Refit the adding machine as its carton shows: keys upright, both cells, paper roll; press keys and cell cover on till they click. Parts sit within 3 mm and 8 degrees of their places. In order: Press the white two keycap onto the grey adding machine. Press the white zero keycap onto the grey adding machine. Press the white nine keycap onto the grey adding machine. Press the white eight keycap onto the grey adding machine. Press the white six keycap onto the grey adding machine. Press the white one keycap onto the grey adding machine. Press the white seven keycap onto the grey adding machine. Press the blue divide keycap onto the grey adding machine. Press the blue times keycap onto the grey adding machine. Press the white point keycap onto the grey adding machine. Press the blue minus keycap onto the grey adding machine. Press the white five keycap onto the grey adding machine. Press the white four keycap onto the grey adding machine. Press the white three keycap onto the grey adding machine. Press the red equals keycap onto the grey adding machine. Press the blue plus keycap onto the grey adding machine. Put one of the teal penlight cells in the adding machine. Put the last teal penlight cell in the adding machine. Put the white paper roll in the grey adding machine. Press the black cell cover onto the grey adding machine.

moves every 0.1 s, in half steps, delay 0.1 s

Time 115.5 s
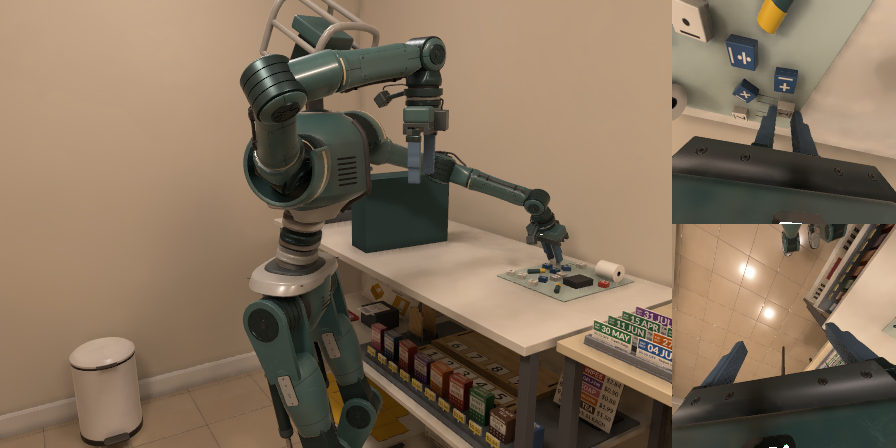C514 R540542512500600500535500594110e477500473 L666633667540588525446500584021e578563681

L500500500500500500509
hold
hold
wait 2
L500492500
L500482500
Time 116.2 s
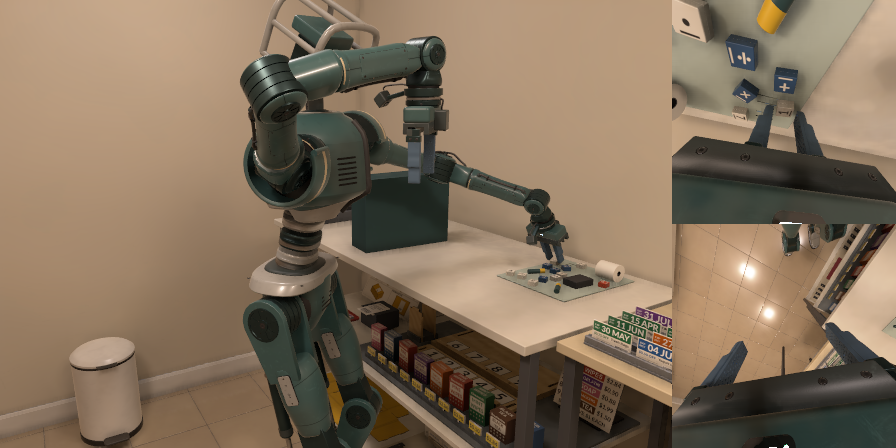C514 R540542512500600500535500594110e477500473 L666633667540588525446500584030e578563681

L499466498
L495450496502504503500
L479432482506522513500
L459422465508542524500
L436438448507554533500
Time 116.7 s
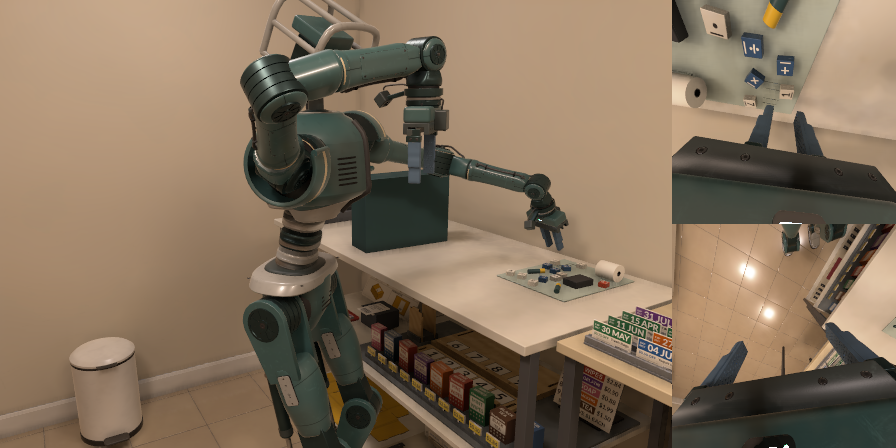C514 R540542512500600500535500594110e477500473 L663620664537590523456495590030e578558685

L421464434501558539500
L413490425497558540500e498484508
L409510423494558539500
L412528423490560537500
L418542429488562534500
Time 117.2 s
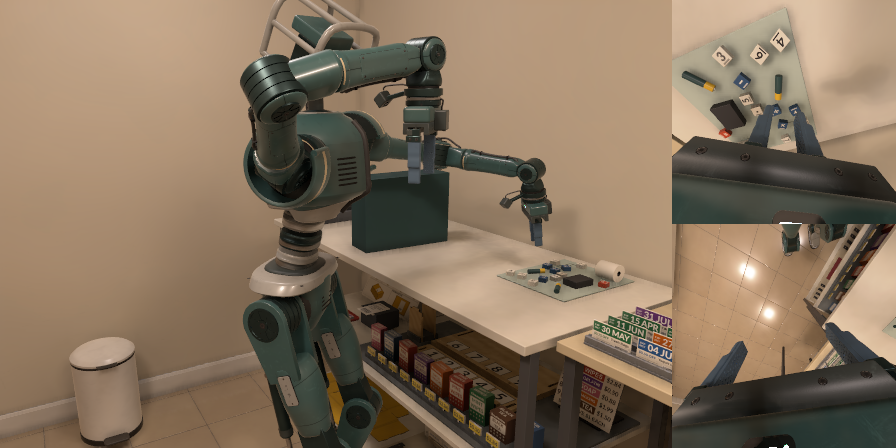C514 R540542512500600500535500594110e477500473 L642615646513599508510490599030e577553689

L443548451491560522500
L469546473496556512500
L486532490498536504500
L495516496498516501500
L500504500
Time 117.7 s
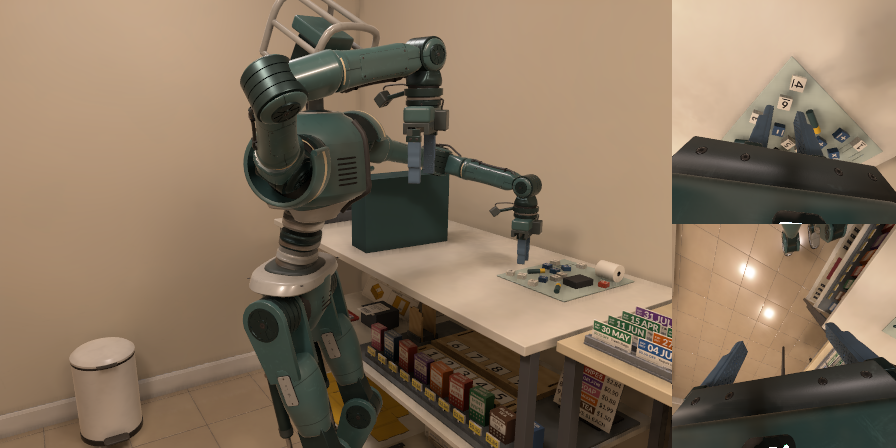C514 R540542512500600500535500594110e477500473 L631625637500600500553500585030e577558687

hold
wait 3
L501518502
L502536503501502502500
L501542502
L503534501
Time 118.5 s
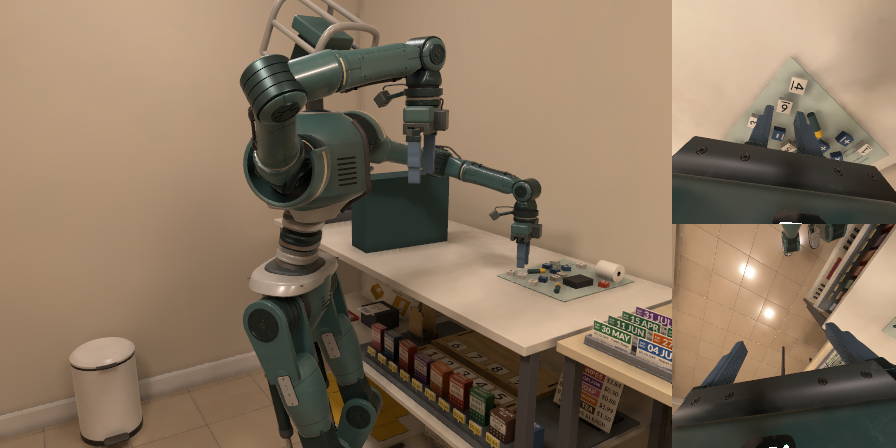C514 R540542512500600500535500594110e477500473 L631629637500600500554500584030e577559686

L500526500
L500518500
L500510500
L500506500
hold
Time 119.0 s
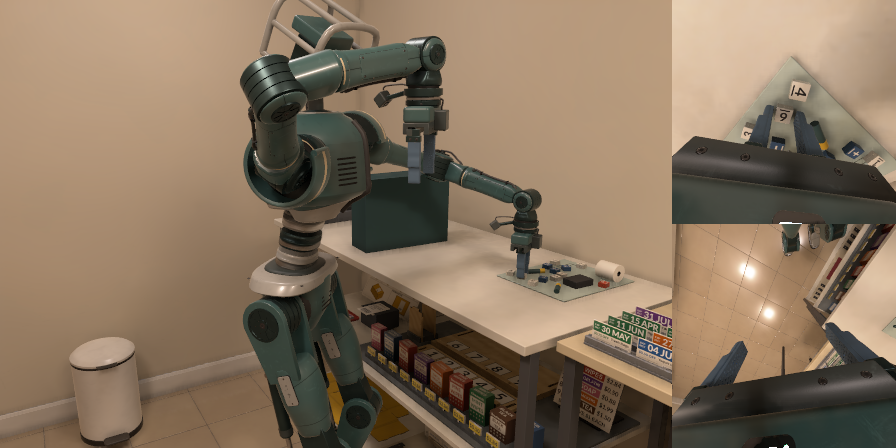C514 R540542512500600500535500594110e477500473 L632635637499600500554500584030e577562684

hold
L500500500500500500482
hold
hold
hold
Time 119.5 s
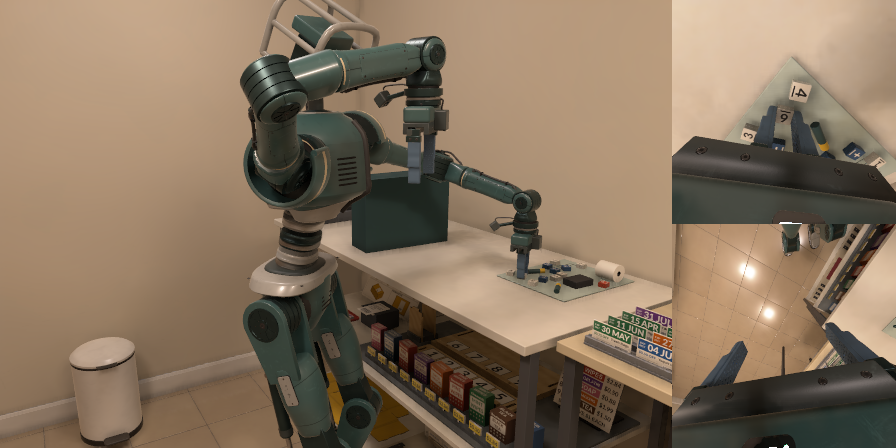C514 R540542512500600500535500594110e477500473 L632636637500600500554500584022e577562684

hold
hold
L500486500
L498468501
L499440506
L494418513500498500500e494462528
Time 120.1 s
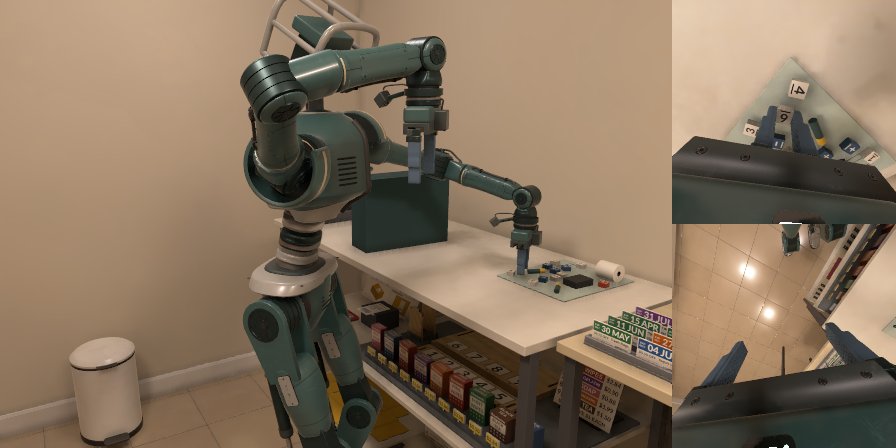C514 R540542512500600500535500594110e477500473 L631629638500600500554500584021e577560686

L488404529500494500500e487454539
L480400543500488500500
L475402554500486500500
L470408561501486502500
L467412568501486502500
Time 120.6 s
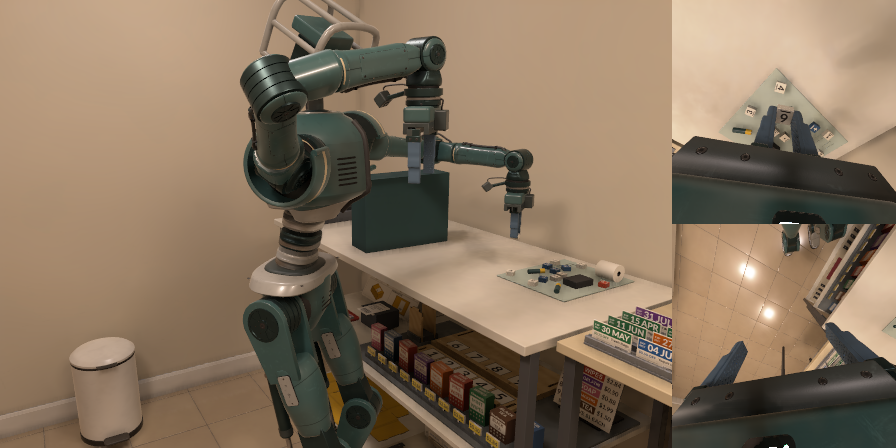C514 R540542512500600500535500594110e477500473 L626603649500600500545500589021e570549699

L466416571501486502500
L464420575501486502500
L464422577500486500500
L463424580500486500500
L461426581501486502500
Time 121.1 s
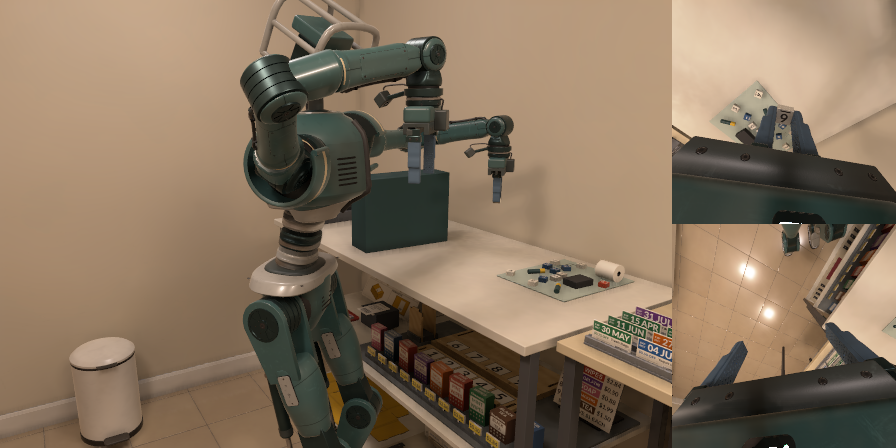C514 R540542512500600500535500594110e477500473 L617583667500600500534500594021e559542709

L461428581501486502500
L463432580500486500500
L469444567500486500500
L477460550501486502500
L488480526
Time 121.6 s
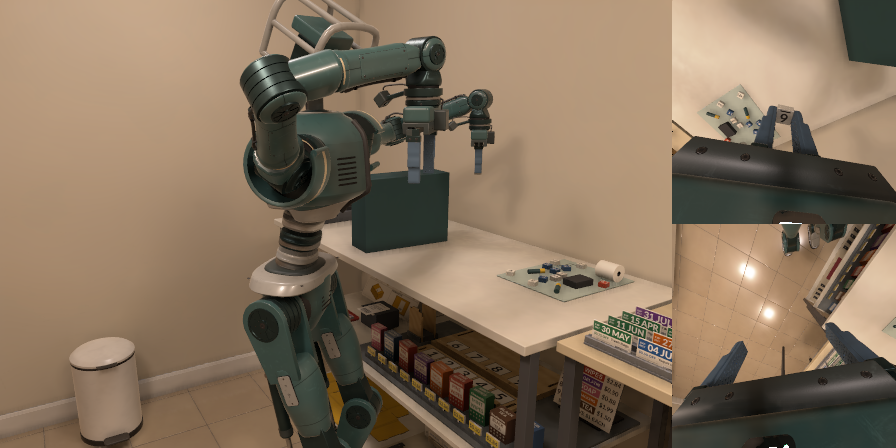C514 R540542512500600500535500594110e477500473 L608566687500600500522500598021e545537717

hold
L500500500
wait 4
L502502499
hold
hold
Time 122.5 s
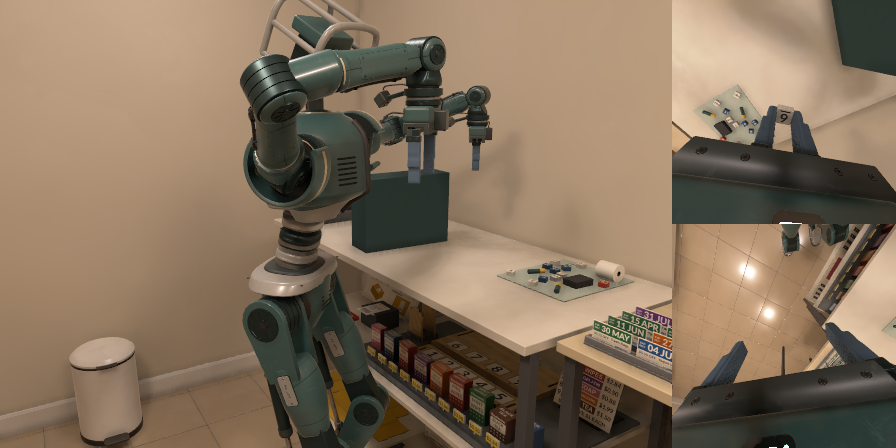C514 R540542512500600500535500594110e477500473 L607565689499600500520500598021e544537718

hold
B497501503
B489505511
B476509522
B463514533
B452517543
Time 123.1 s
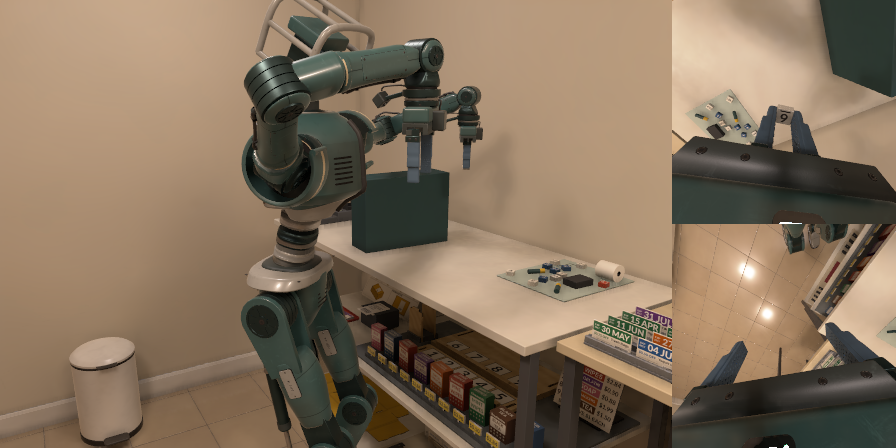C514 R539543522499600501530500595110e477500479 L595565702499600501514499599021e530537728

B445520549
B442521553
B440521555
B442520554
L499498498 B446519549
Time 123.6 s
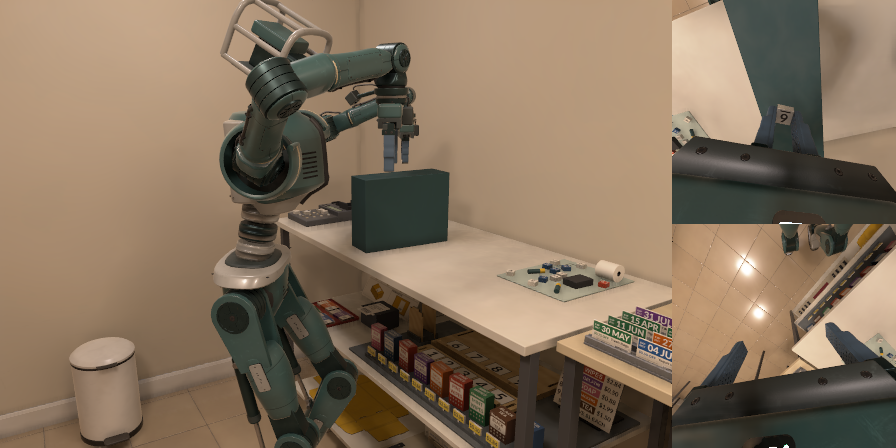C514 R528542552499600500513500599110e475500496 L551565739499600500497500600021e489537750

B455517542
B465513533
B477509522
B489504510
hold
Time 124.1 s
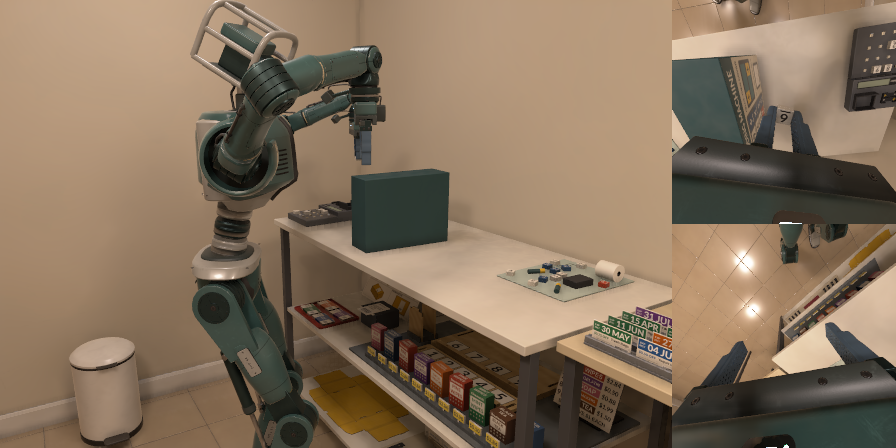C514 R516542571500600500500500600110e471500512 L516565760500600500484500599021e447537765

hold
hold
hold
hold
hold
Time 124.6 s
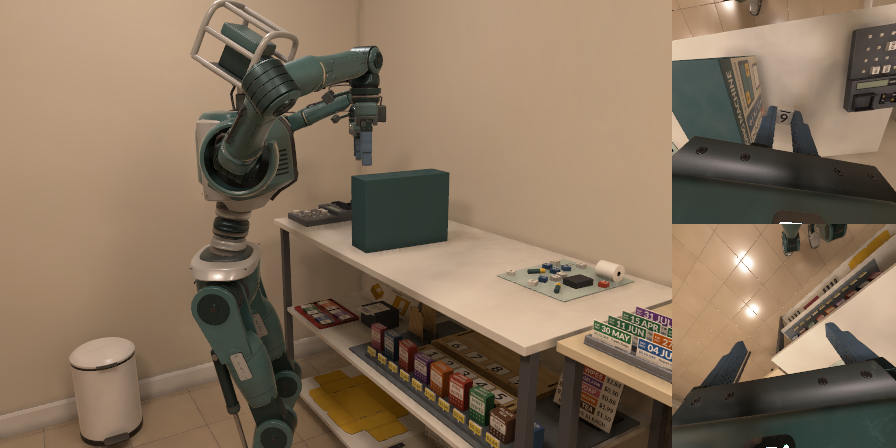C514 R517542571500600500500500600110e471500512 L517565759499600500484500599021e448537765

hold
L485514521500496500500
L470530547500490500500
L455546571500488500500
L446558586500488500500
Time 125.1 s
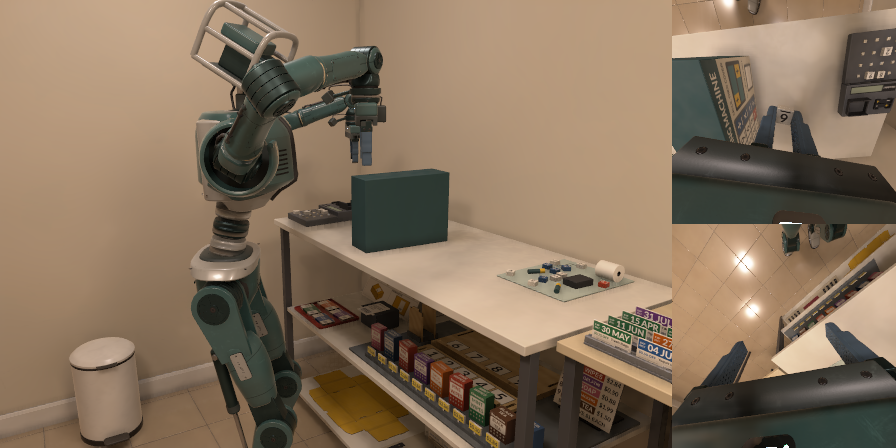C514 R517542571499600500500500600110e471500512 L512570768499600500479500598021e440536765

L441564594500488500500
L439564595500488500500
L441566594502488499500
L440568592502488499500e471500495
L442570591502488499500
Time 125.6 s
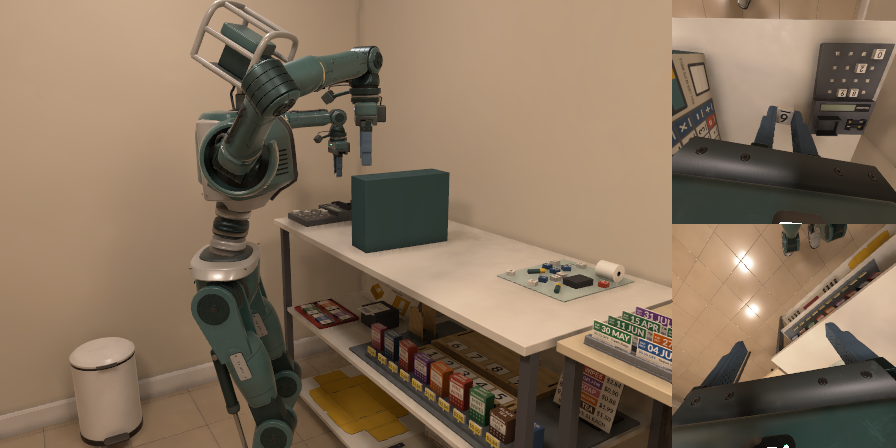C514 R517542571499600500500500600110e471500512 L497586790499600500469500595021e429532763

L443570590500488500500
L443574590501488502500
L446578586503488501500
L449586580502488499500
L457588570500488500500
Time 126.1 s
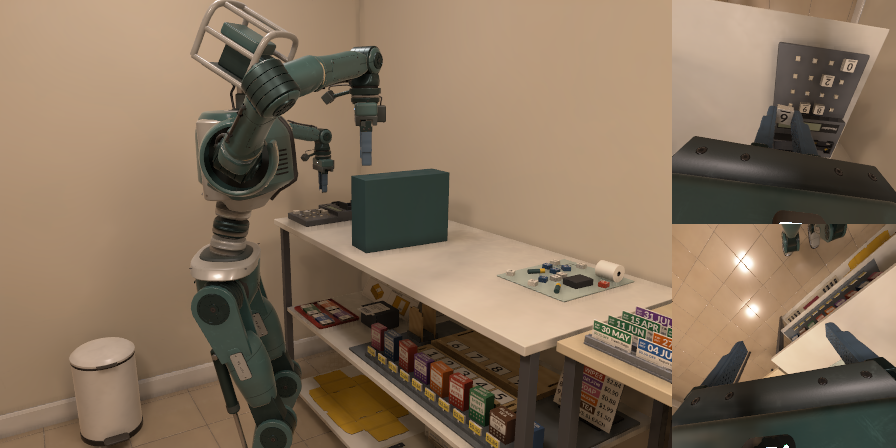C514 R517542571499600500500500600110e471500512 L482606814499600500459500591021e429534763

L472578549501488502500
L485564526501488502500
L495542508502490499500
L501522502
L502510499500498500500
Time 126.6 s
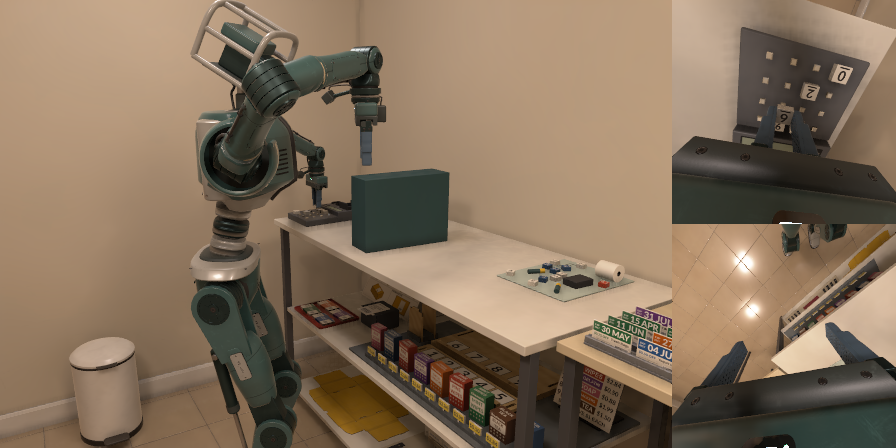C514 R517542571499600500500500600110e471500512 L476622823499600501450499586021e439538765

hold
hold
hold
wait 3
L500510500
L500520500
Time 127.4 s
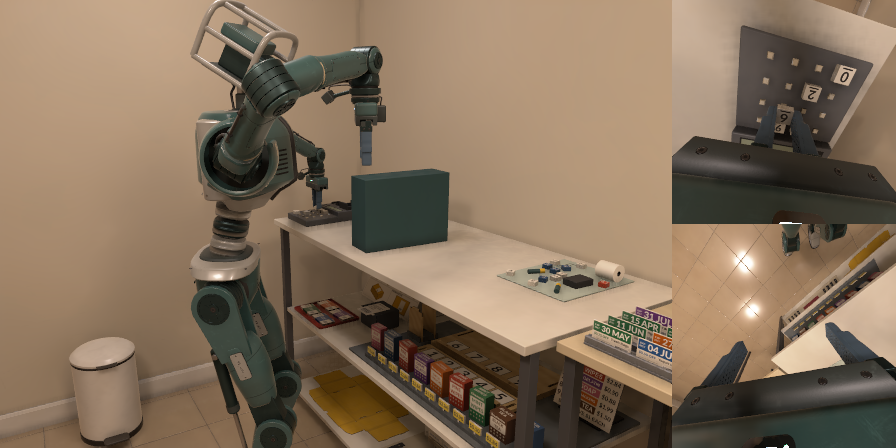C514 R517542571499600500500500600110e471500512 L476623823499600501449499586021e440539765

L502522499499500498500
L502520499
L500520500
L500520500
L500520500
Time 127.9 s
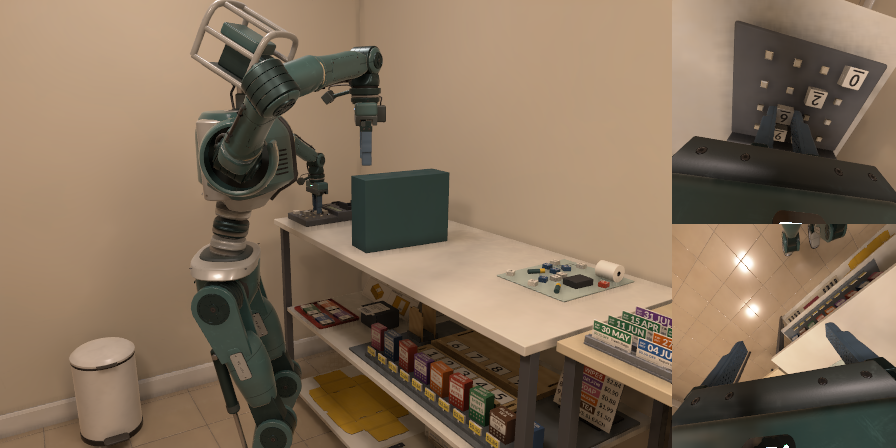C514 R517542571500600500500500600110e471500512 L476629823500600501449500586021e443540765

L499524498
L499526498
L499528498
L499528498
hold
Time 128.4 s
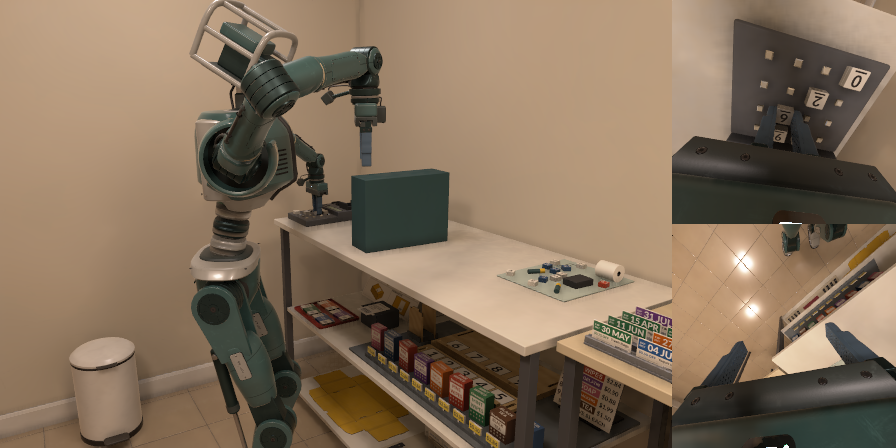C514 R517543570500600501500499600110e471500512 L476629823501600501449499586021e444541765

hold
L499514498
L500504500499502503510
L500500500499502503503
hold
L501498497500500500500
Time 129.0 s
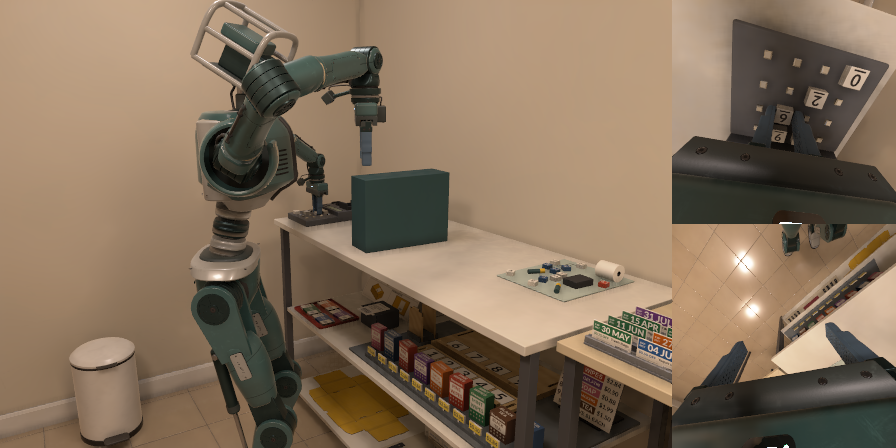C514 R517542571499600500500500600110e471500512 L476629824499600501450499587024e443540765

hold
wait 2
L500500500
hold
hold
L500494500
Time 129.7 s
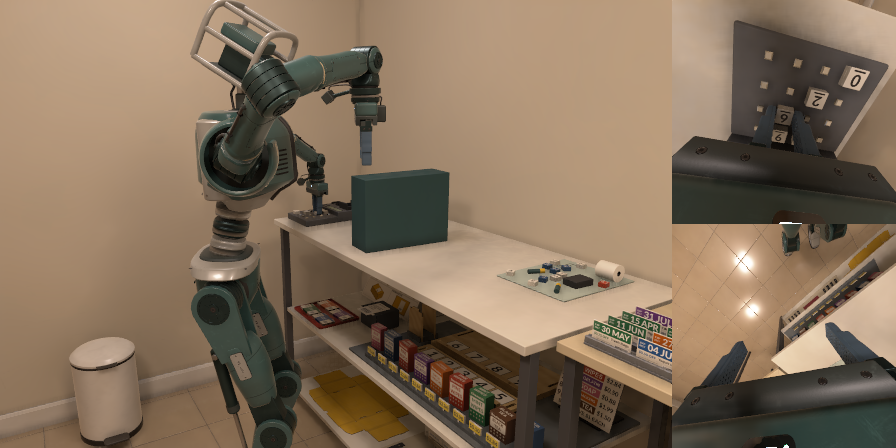C514 R517542571499600500500500600110e471500512 L476629823500600501450499586024e443540765

L500482500
L503466498
L507450493
L519428481500496500500
L531412466500492500506e455484495
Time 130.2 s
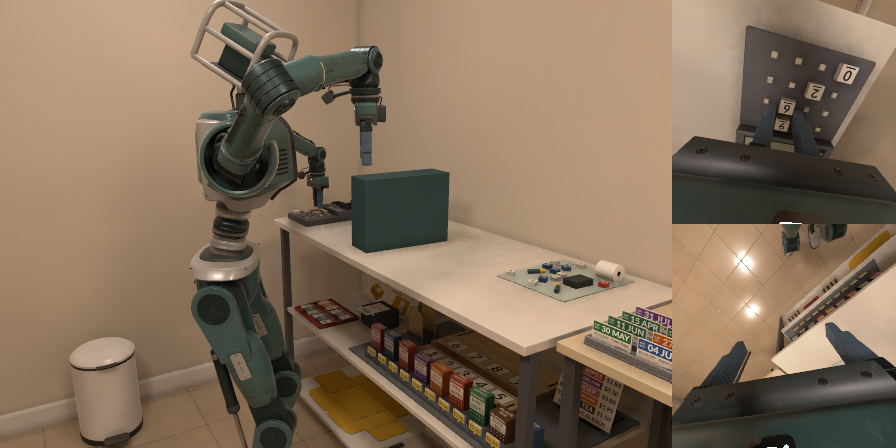C514 R517542571499600500500500600110e471500512 L478618821500600500449499586024e437537765

L544408453500492500500e461490494
L555412444500492500500
L559420437500490500500
L562426433498490501500
L563430432497492499500
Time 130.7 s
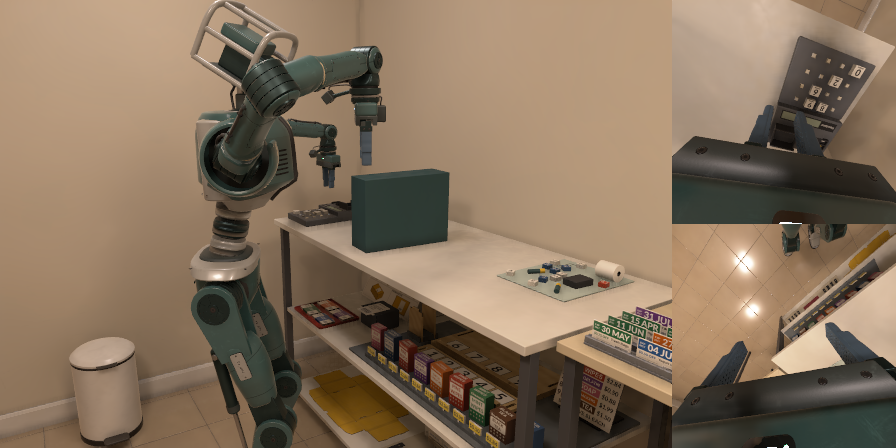C514 R517542571499600500500500600110e471500512 L490597808500600501442499582030e431535764

L567432430497492499500
L567434430500492500500
L568438429500492500500
L569440426499492498500
L569440426497492499500
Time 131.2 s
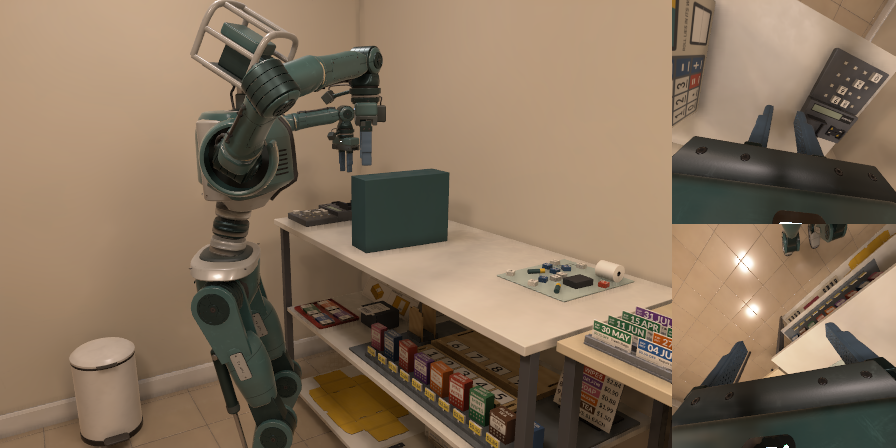C514 R517542571499600500500500600110e471500512 L510578787500600500436500577030e440536765

L569442426498492501500
L568446429500490500500
L557456440500490500500
L541468456500492500500
L521484477
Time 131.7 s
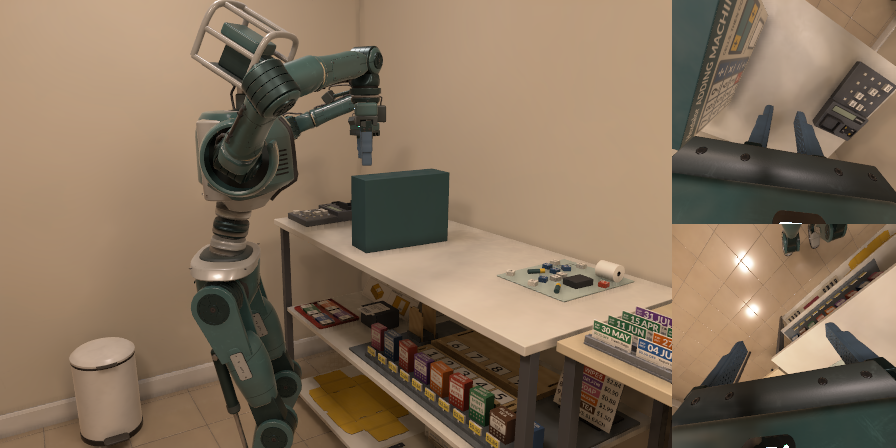C514 R517542571499600500500500600110e471500512 L525566772500600500430500572030e454538764

L507494493
L500500500
hold
B501499499
B505497496
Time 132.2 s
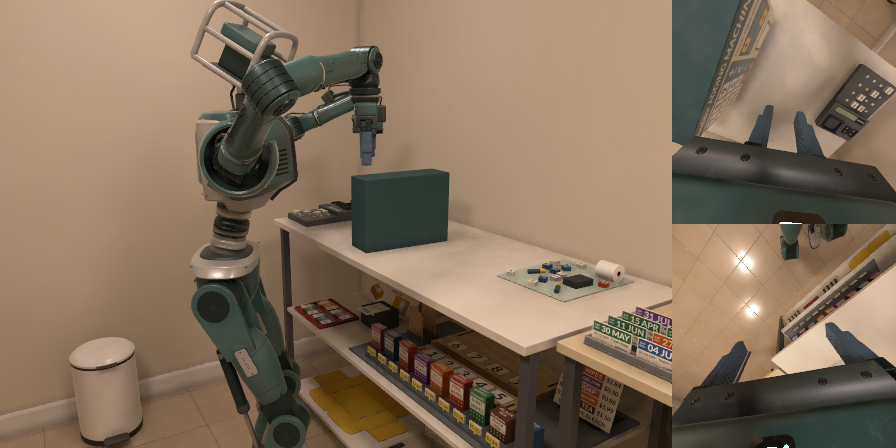C514 R517542571500600500500500600110e471500512 L527564770500600500430500571030e458538763

B514492490
B524486483
B534480476
B542475470
B548471465
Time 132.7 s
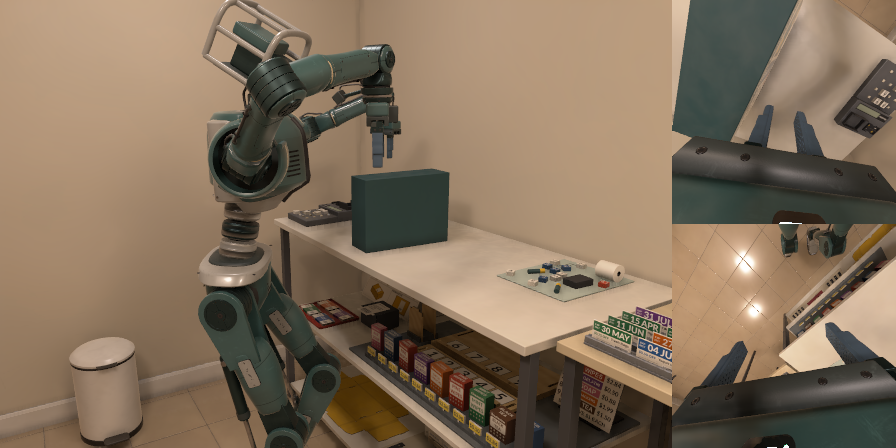C514 R524542559500600500506500600110e475500504 L546565757500600500434500575030e473538757

B552468461
B555466459
B557465457
B557465457
B555466459
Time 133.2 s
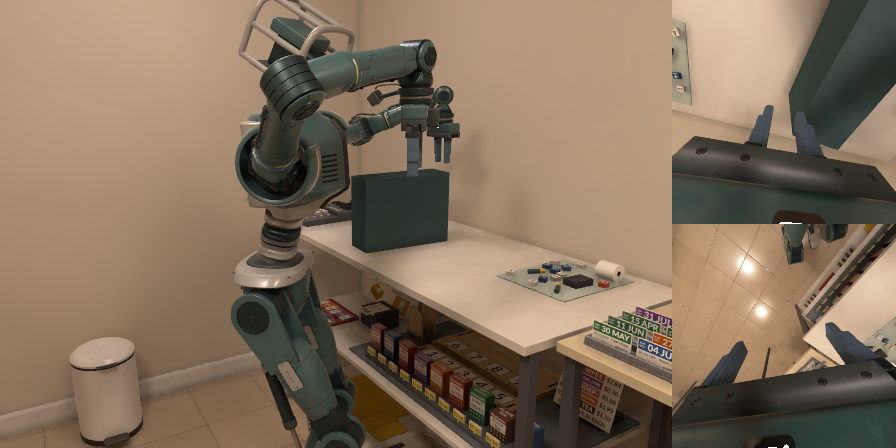C514 R541542527500600500521500598110e484500481 L592565720500600500446500584030e518538731

B551468462
B546472466
B539477471
B530482478
B521488485
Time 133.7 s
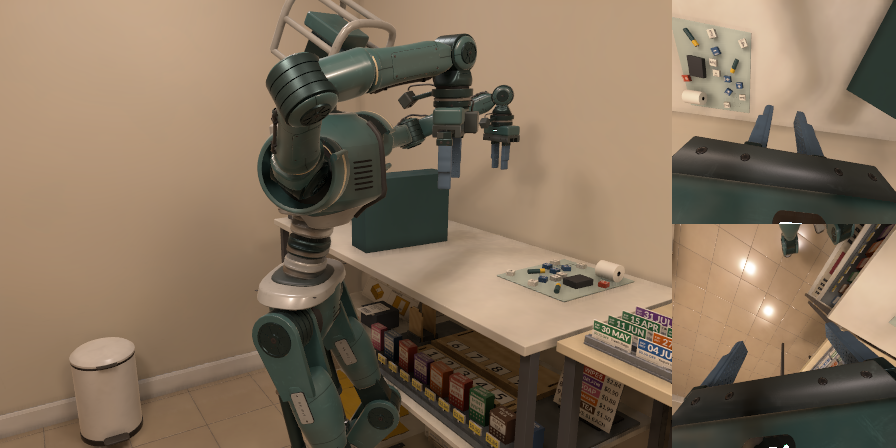C514 R551543497499600501533500594110e488500458 L626565682500600500457500590030e557538701

B511494492
hold
hold
hold
hold
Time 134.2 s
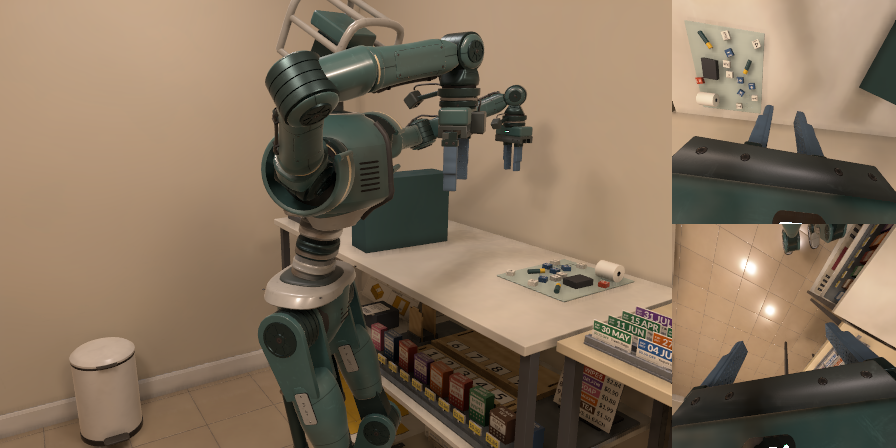C514 R552542493500600500535500594110e489500453 L631564676500600500459500591030e565538694

hold
hold
hold
L518522495502496499500
L539546490502492496500
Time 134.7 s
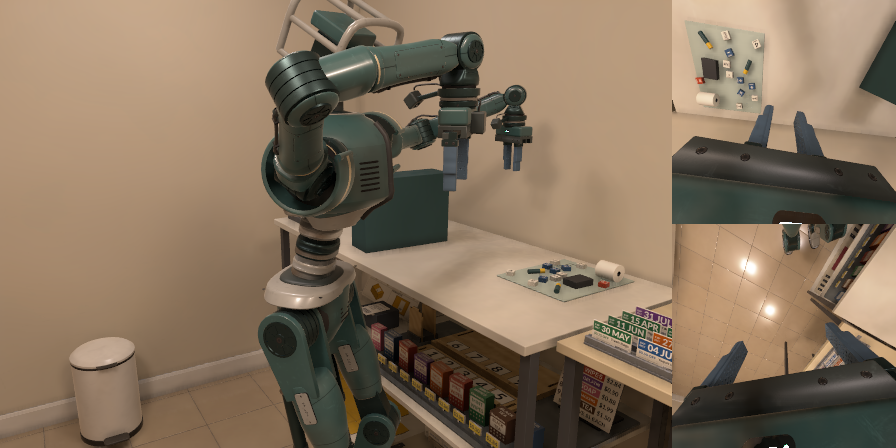C514 R552542493500600500535500594110e489500454 L631565676500600500458500591030e564538694

L554568485504490495500
L560580483505490492500
L565584483505490492500
L563584484505490492500
L562586482505492492500
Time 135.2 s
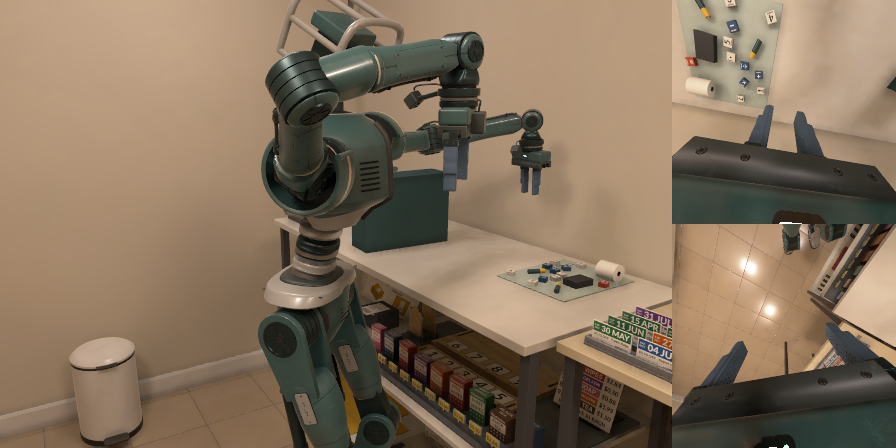C514 R552542493500600500535500594110e489500453 L647584672505600504450499587030e572542689

L560588483505492492500
L557590485503490493500
L553592486502490492500
L548596486502490492500e533530458
L540596489503490493500
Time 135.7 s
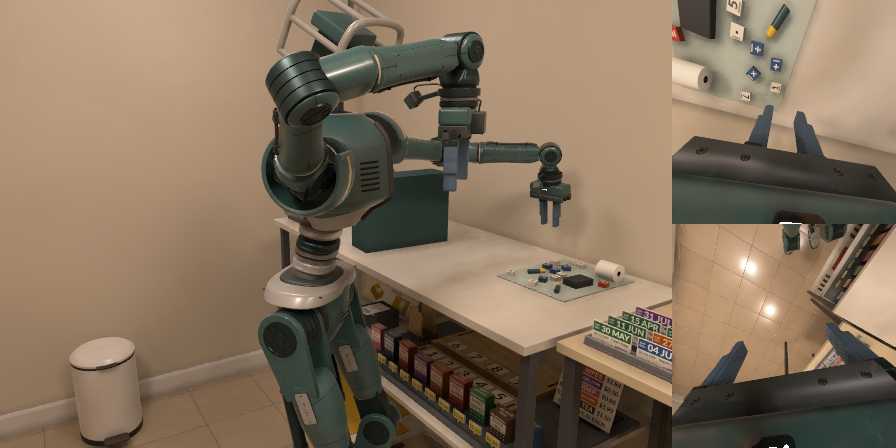C514 R552542493500600500535500594110e489500453 L661608668510599508443499582030e582550679

L526580493502490496500
L512560497501492497500
L504536500498494497500
L500516500499496498500
L500504500
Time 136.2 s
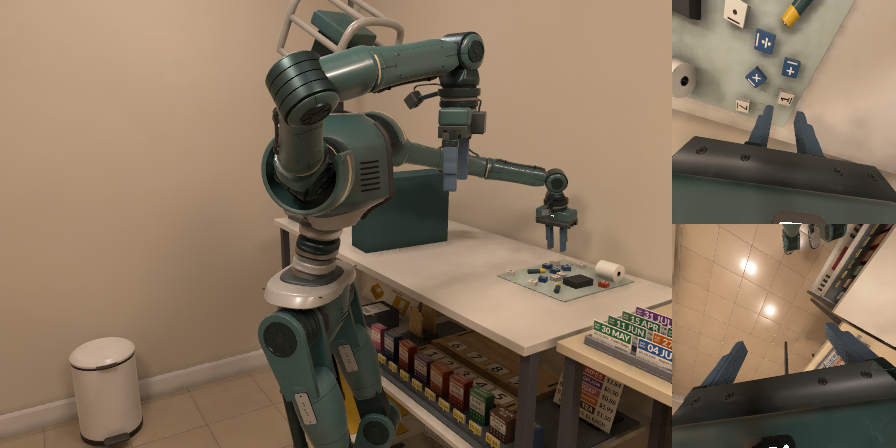C514 R552542493500600500535500594110e489500453 L666625667512599510437500578030e586557671

hold
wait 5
L499498503
hold
hold
hold
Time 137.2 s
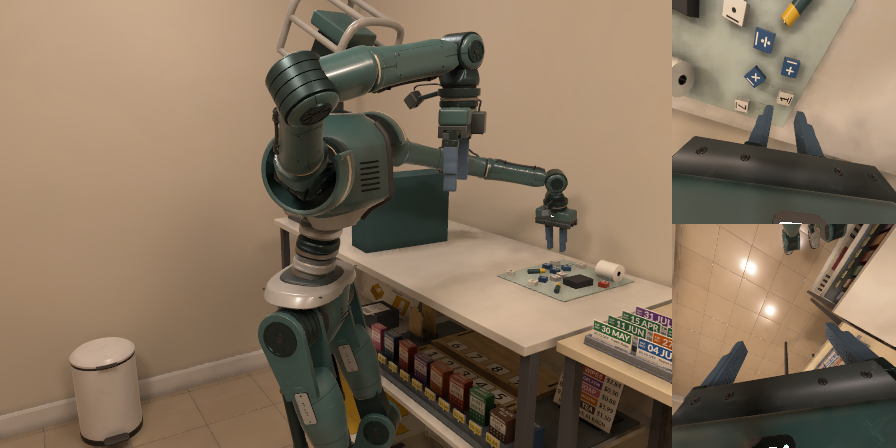C514 R552542493500600500535500594110e489500453 L666625667512599510437500578030e586557671

L499518498500506500500
L497536499500510500500
L496540500500510500500
L498534501500506500500
L500526500
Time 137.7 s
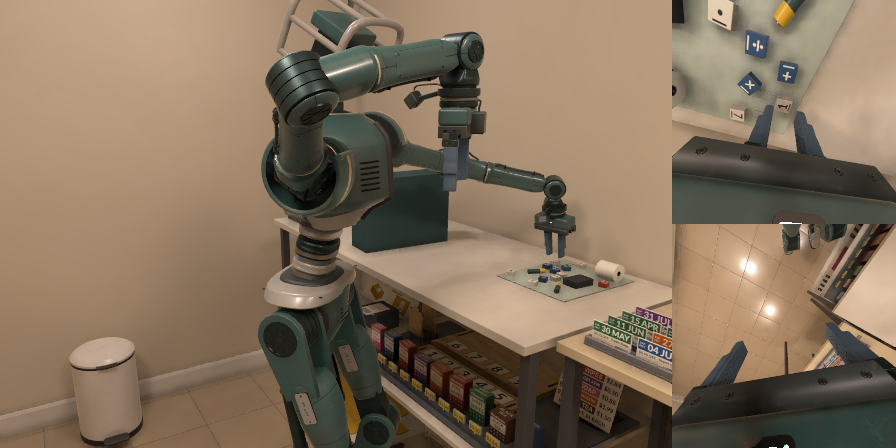C514 R552542493500600500535500594110e489500453 L665631667513599509442500581030e586560670

L499520498
L500510500
L500506500
hold
hold
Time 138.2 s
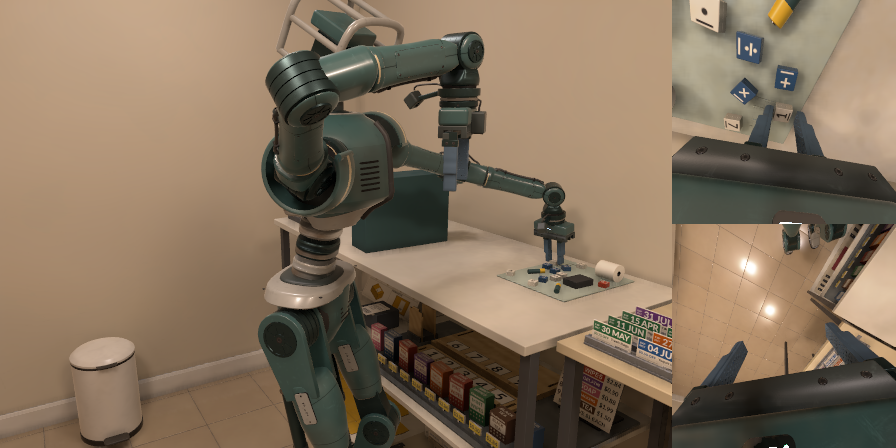C514 R552542493500600500535500594110e489500453 L665635667513599509442500581030e586561669

L500500500500500500482
hold
hold
hold
hold
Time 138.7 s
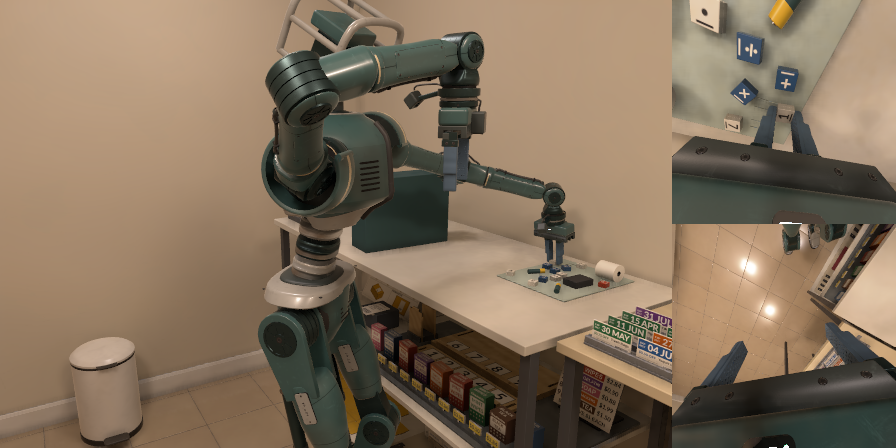C514 R552542493500600500535500594110e489500453 L665635667513599509442500581022e586561669

hold
L500486500
L498468501
L495440503
L488418507498498501500
L473398517497490502500e474452549
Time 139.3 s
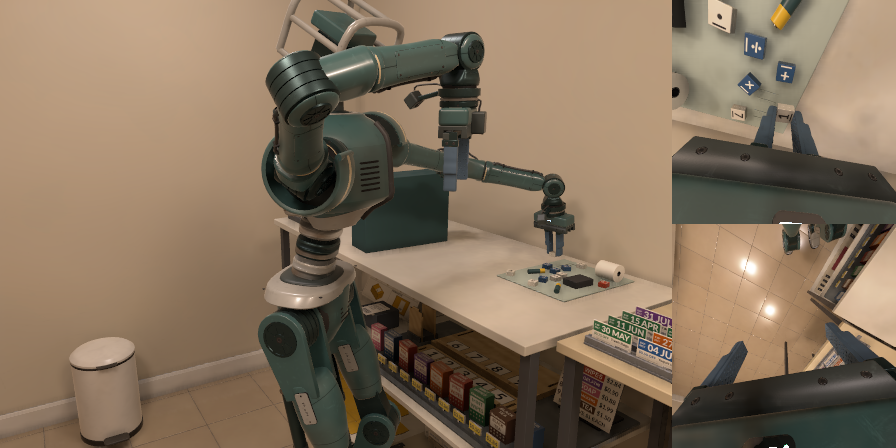C514 R552542493500600500535500594110e489500453 L665626667513599509442500581022e585559672

L457388522494482502500
L441388530493476504500
L432392535493474504500
L427398539494474506500
L421402540493476507500
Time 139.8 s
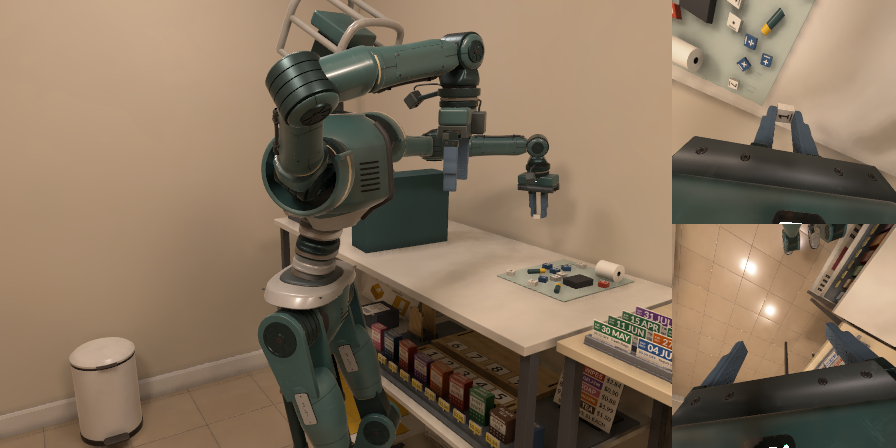C514 R552542493500600500535500594110e489500453 L651598675510599506428503569022e575547687

L418406542493476507500
L416408543493474507500
L414412544494474509500
L418418542494476509500
L432434535494476506500
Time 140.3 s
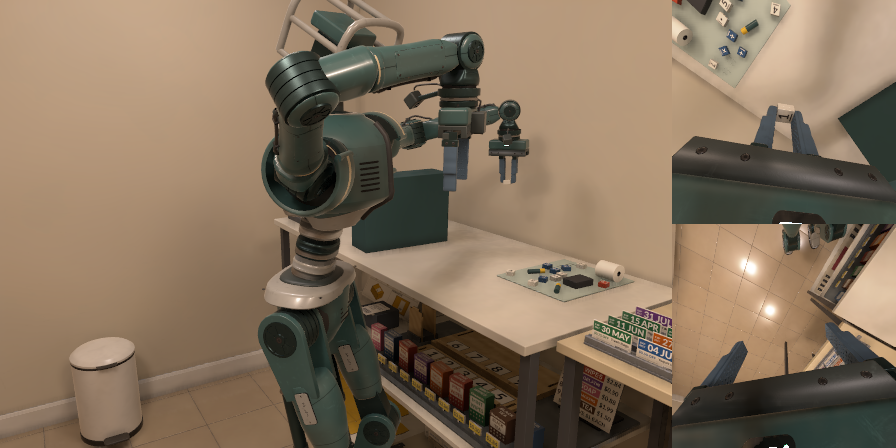C514 R552542493500600500535500594110e489500453 L629573686503600502414501551022e558538698

L452454525496476505500
L474476514499484503500
hold
hold
hold
hold
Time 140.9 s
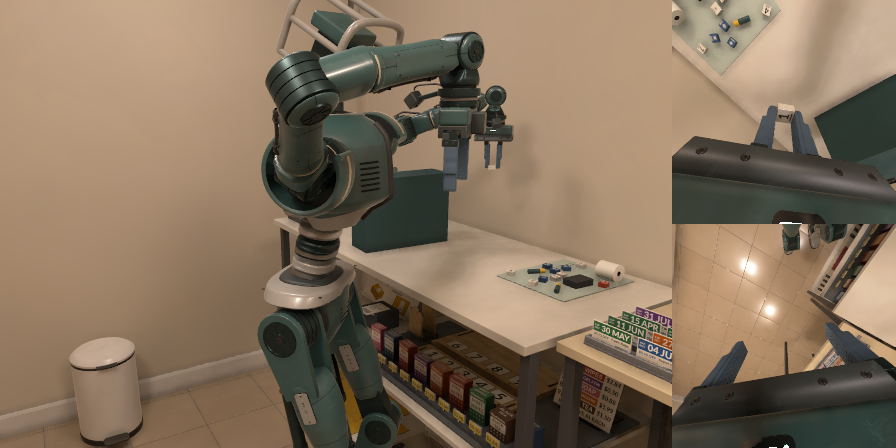C514 R552542493500600500535500594110e489500453 L620565690500600500408500539022e551536701

B499500500
B495503504
B486508510
B475514517
B465519524
B457523530
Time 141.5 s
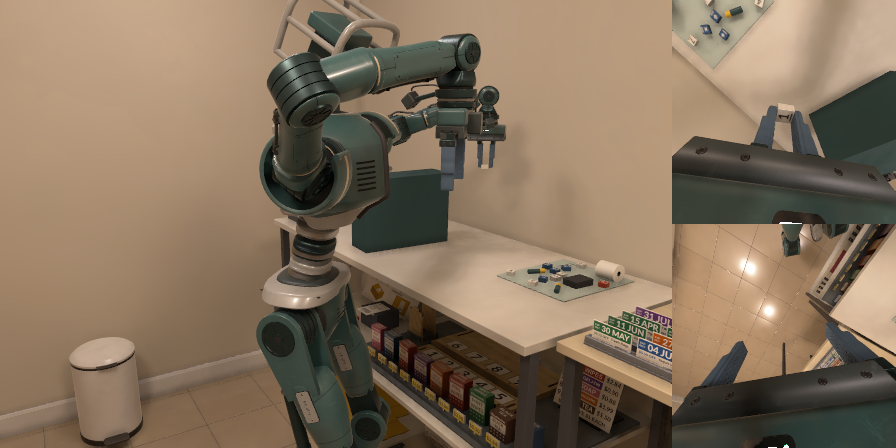C514 R551543499499600501533500595110e488500458 L614565698500600501407500537022e544536707

B451526535
B446528538
B442530541
B440531542
B441531542
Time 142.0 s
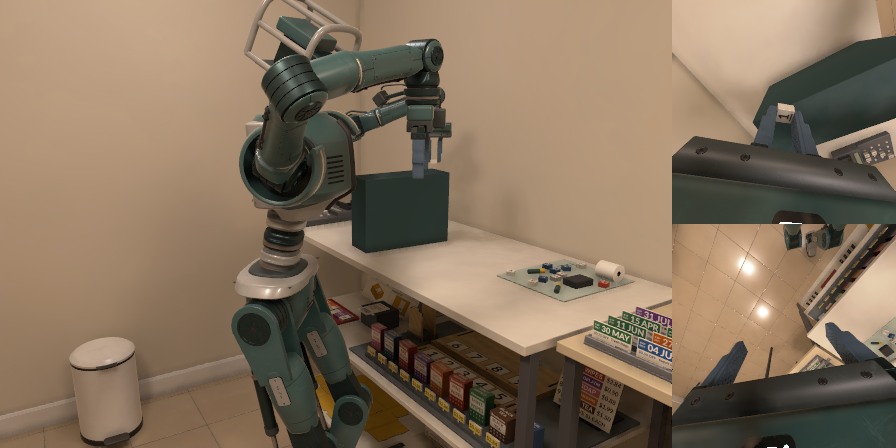C514 R538542533499600500518500598110e482500486 L571565739500600500403500523022e496536740

B443529540
B447527537
B453524533
B461521528
B470517522
